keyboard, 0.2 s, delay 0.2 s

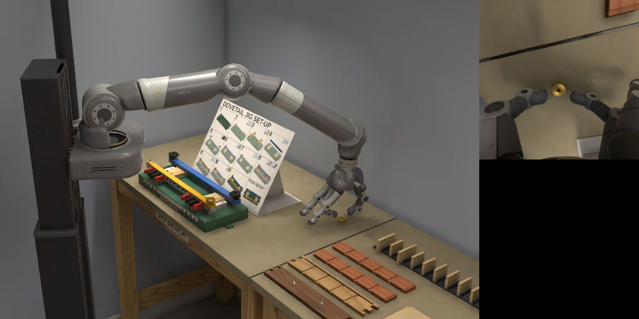R 335 1026 1886, -3 100 -1, -93 -3 -35, 37, tips 0 -32 158, 30 124 157, 0 29 160, -30 124 157. Base. Camera 1053, 0 40 91, 100 0 0

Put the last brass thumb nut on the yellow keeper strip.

> f8 x1
